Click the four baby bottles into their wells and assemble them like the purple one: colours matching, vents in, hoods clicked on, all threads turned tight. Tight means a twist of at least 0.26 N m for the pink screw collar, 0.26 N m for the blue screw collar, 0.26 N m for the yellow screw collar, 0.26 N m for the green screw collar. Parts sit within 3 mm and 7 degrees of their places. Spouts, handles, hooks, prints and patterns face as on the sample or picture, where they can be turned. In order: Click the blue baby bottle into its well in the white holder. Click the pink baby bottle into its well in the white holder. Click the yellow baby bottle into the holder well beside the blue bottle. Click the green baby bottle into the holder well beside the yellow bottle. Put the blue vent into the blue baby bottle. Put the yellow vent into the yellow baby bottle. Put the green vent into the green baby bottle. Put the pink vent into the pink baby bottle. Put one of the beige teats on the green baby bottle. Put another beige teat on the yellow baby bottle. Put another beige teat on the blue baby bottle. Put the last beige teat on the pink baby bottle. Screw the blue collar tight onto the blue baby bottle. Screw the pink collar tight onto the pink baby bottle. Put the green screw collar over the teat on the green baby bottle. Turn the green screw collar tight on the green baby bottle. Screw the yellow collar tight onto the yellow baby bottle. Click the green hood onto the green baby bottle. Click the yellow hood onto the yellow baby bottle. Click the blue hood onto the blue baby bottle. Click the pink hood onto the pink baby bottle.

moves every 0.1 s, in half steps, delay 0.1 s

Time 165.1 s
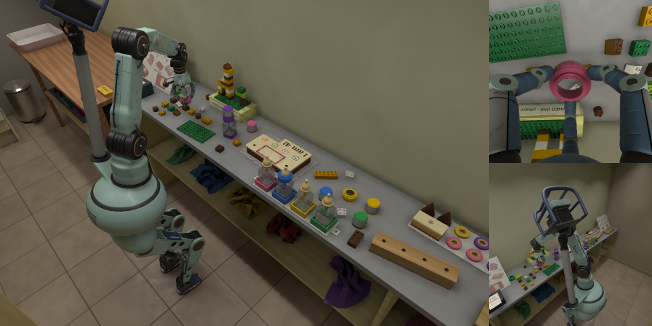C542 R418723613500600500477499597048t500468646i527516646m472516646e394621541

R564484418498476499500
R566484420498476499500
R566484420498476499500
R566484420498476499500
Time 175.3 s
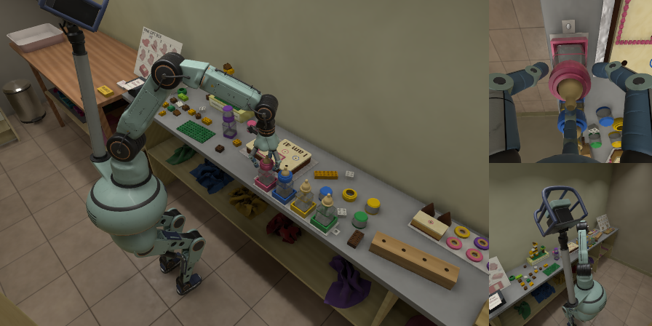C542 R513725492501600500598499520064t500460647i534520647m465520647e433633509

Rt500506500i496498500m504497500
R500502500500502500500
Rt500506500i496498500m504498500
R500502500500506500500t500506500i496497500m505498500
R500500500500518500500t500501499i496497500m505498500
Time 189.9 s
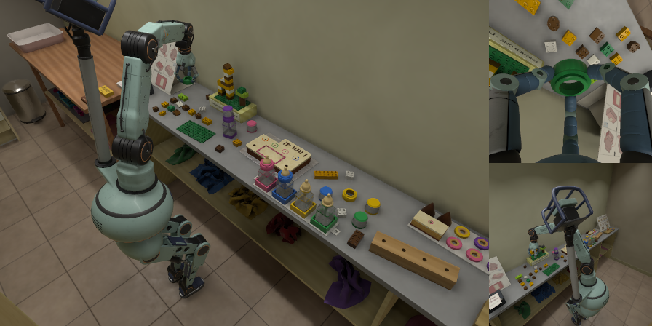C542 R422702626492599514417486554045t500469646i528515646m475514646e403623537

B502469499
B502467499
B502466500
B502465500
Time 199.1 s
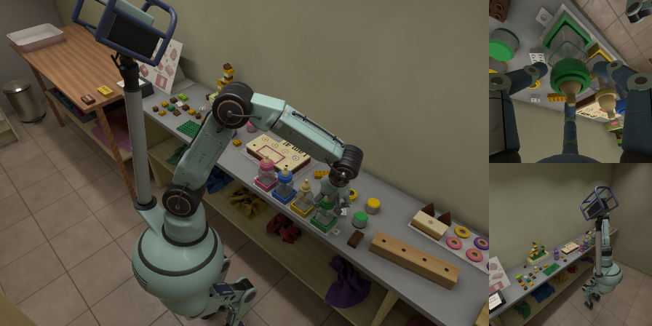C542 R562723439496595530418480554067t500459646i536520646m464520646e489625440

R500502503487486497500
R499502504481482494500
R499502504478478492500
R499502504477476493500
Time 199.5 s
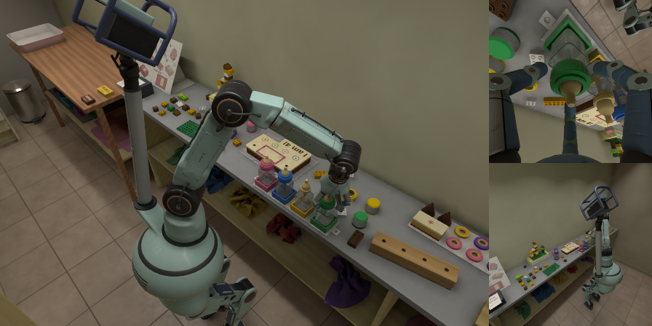C542 R563723440496598521414486548067t500459646i536520646m464520646e488625442

R500502503477478493500
R500500503480480493500
R497500503484484494500
R499502502491492498500
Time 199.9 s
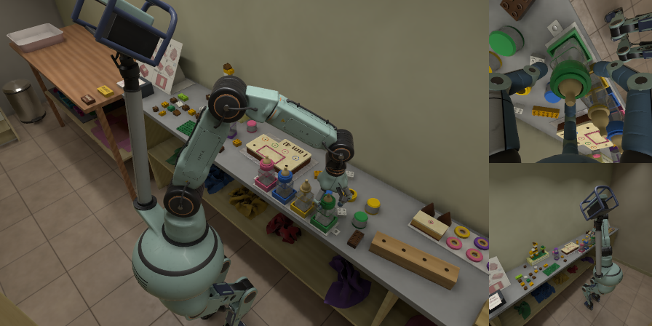C542 R563723440499600504406498534067t500459646i536520646m464520646e485623445

hold
hold
hold
Rt500504500i496499500m504498500
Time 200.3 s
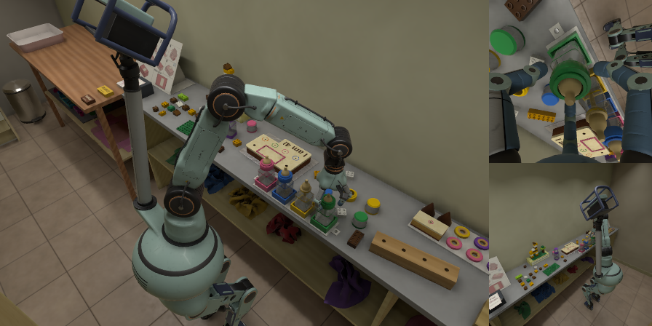C542 R562724440500600500405500531067t500459646i536520646m464520646e484623446

hold
Rt500504500i496498500
Rt500504500i496498500m504498500
Rt500504500
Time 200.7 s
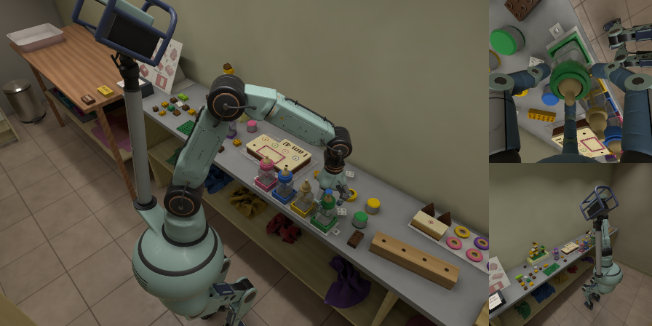C542 R562724440500600500405500531059t500463646i532519646m467518646e484623446

Rt500504500i497498500m504498500
Rt500504500i497498500m504498500
Rt500499500i497498500m500501500
Rt500501500i500500501m501500500
Rt500506498i494497498m507496498
Rt500512497i488493496m513492496
Rt500514496i484491494m517490494
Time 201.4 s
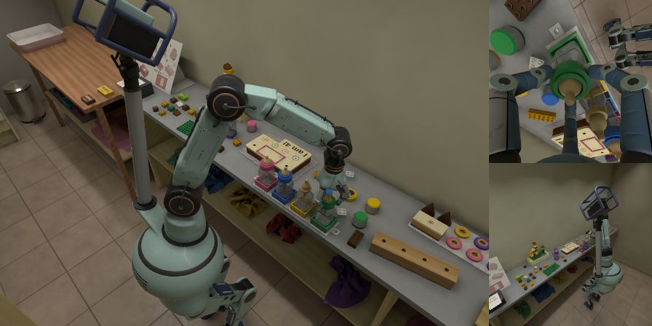C542 R562724440500600500405500531050t500467646i528516646m471517646e484623446

hold
Rt500513496
hold
Rm515490494
R498500499500502500500
R500502500500518500500
R500504500500542500500
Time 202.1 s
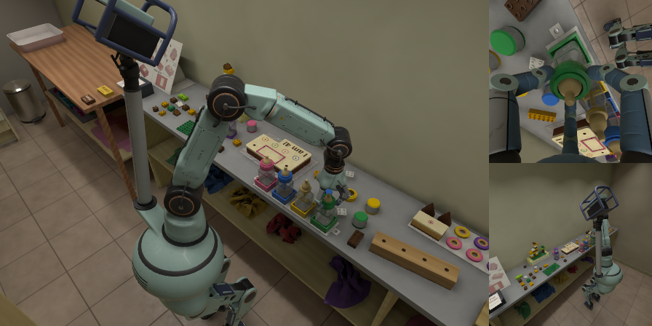C542 R562724440500600500406500533049t500468646i527516646m471516646e484623446

R500504500500570500500
R500504500499592502500
R500504500499602502500
R500504500500606500500
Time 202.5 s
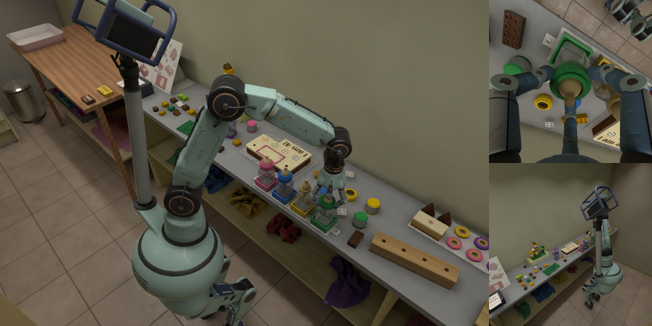C542 R562724440500600500438500578049t500468646i528516646m471516646e484623446

R500504500500604500500
R500504500500606500500
R500504500500604500500
R500504500500604500500
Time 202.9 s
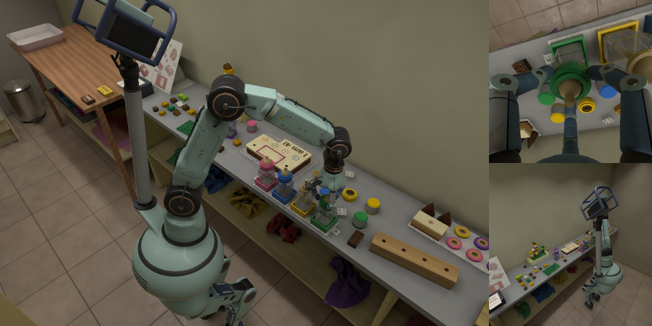C542 R562724440500600500512500599049t500468646i528516646m472517646e484623446

R500504500502604501500
R500504500502606501500
R501504498500604500500
R501504498500604500500
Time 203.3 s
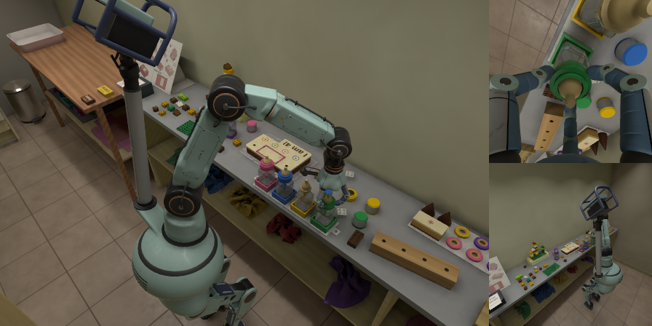C542 R562724440500600500579500561049t500468646i528516646m472517646e484623446

R498504499500604500500
R498504499500604500500
R500504500500604500500
R501504498500604500500
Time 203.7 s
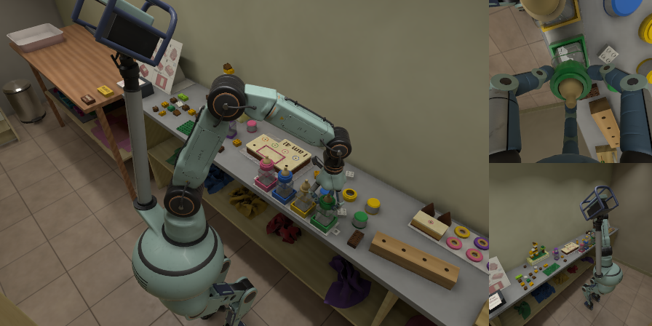C542 R562724440500600500599500487049t500468646i528516646m472517646e484623446

R500504497500604500500m514489495
R498504499500606500500
R498504499500604500500
R498504499500604500500
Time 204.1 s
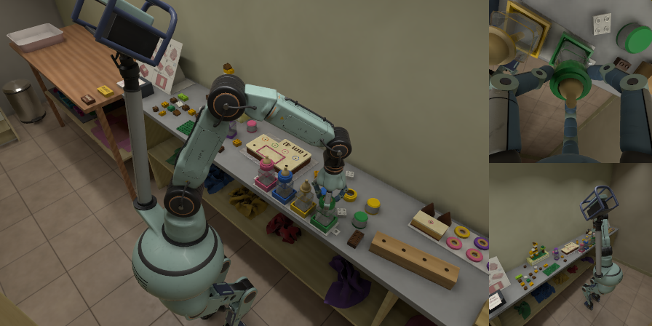C542 R562725440500600500561500421049t500468646i528516646m472516646e484623446

R498504499500606500500
R498504499500606500500
R498504499500604500500
R498504499500606500500
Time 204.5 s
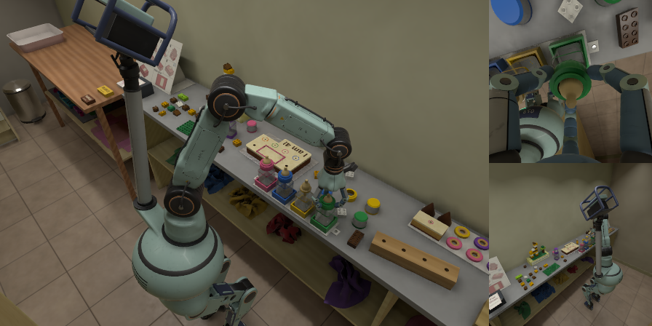C542 R562725440501600500486500401049t500468646i528516646m472516646e484623446

R498504499502604501500
R498504499502604501500
R498504499499606502500
R498504499499600502500
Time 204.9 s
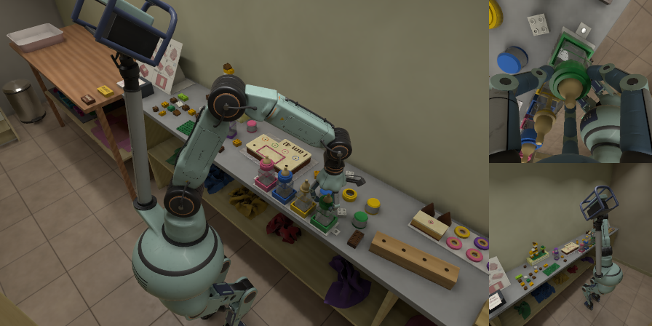C542 R562725440500600501426501433049t500468646i528516646m472516646e485623446

R500504500500580500500
R500504500500554500500
R497504500499530502500
hold
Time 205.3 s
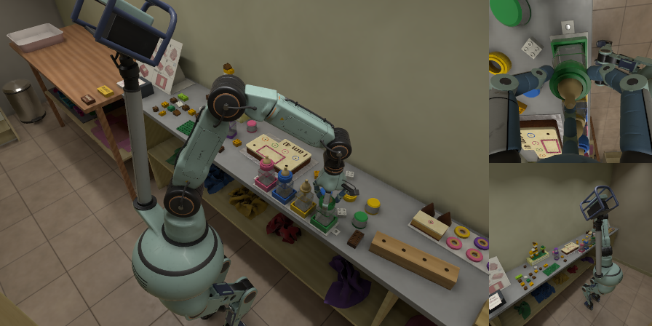C542 R562725440500600500401500488049t500468646i527516646m471516646e485623446

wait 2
R500502500t500507498i492496498m508495498
R499502502500498500500t500501500i499500500m501500500
Rt500498500i502501500m498501500
R499502502500494500500t500496500i503502500m497502500
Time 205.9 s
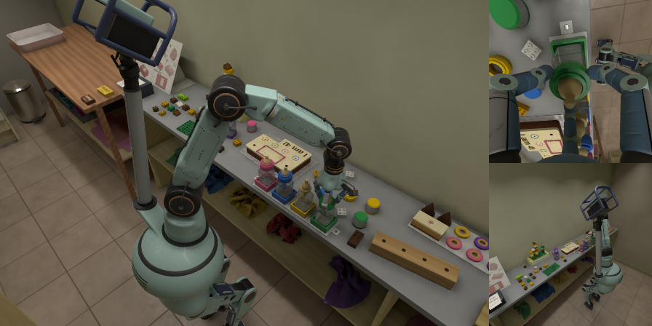C542 R562725440500600500401500490051t500466647i528517646m470516646e485623446

R499502502500474500500t500494500i505503500m495503500
R500500500500452500500t500495500i505503500
R500498500500430500500m498502500
R500500500500410500500t500499500
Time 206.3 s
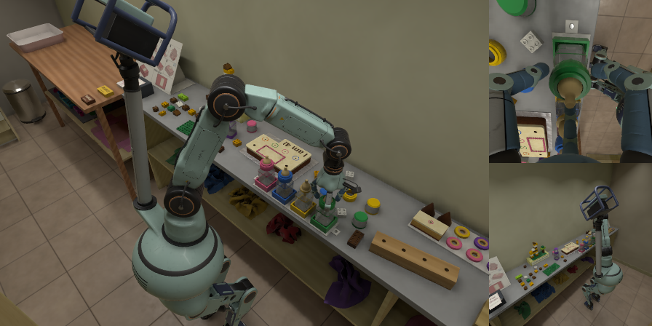C542 R562725440500600500406500465062t500460647i533519646m466519646e484623446

R500500500500404500500
R500500500500404500500
R500500500500404500500
R500500500500402500500
